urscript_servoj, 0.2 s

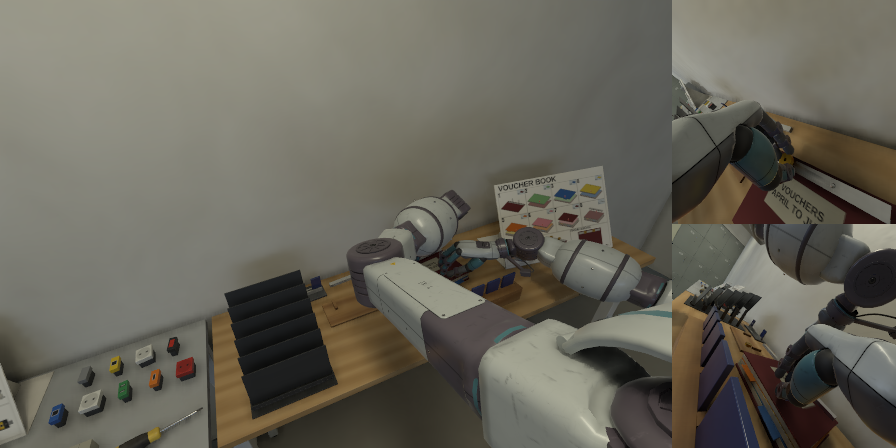R joints 45 31 -40 85 101 -39 -65, 733 -25 67, 24 53 -81, 34 74 58, 6, tips 21 45 153, 33 71 155, 9 72 154. L joints 84 14 -86 66 39 -99 117, 835 67 76, 0 2 -100, -44 -90 -2, 14, tips 21 -36 153, 35 -69 155, 9 -71 154. Torso joints 533. Base. Camera 10 429 822, 83 -11 -55, -20 -97 -10
servoj([0.7782, 0.5445, -0.6996, 1.4887, 1.7644, -0.6873, -1.1273]) # right
rq_move(241) # right
set_thumb([0.021, 0.045, 0.153]) # right
set_index([0.033, 0.071, 0.155]) # right
set_middle([0.009, 0.072, 0.154]) # right
servoj([1.4643, 0.2434, -1.5054, 1.1472, 0.6741, -1.7217, 2.0394]) # left
rq_move(225) # left
set_thumb([0.021, -0.036, 0.153]) # left
set_index([0.035, -0.069, 0.155]) # left
set_middle([0.009, -0.071, 0.154]) # left
set_torso([0.533])
set_base([0.000, 0.000, 0.0000])

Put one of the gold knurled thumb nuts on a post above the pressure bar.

servoj([0.7775, 0.5428, -0.6995, 1.4845, 1.7649, -0.6884, -1.1327]) # right
rq_move(225) # right
set_thumb([0.020, 0.038, 0.155]) # right
set_index([0.034, 0.071, 0.155]) # right
set_middle([0.009, 0.071, 0.154]) # right
servoj([1.4634, 0.2447, -1.5050, 1.1517, 0.6728, -1.7234, 2.0422]) # left
rq_move(255) # left
set_thumb([0.024, -0.054, 0.147]) # left
set_index([0.032, -0.059, 0.151]) # left
set_middle([0.009, -0.063, 0.151]) # left
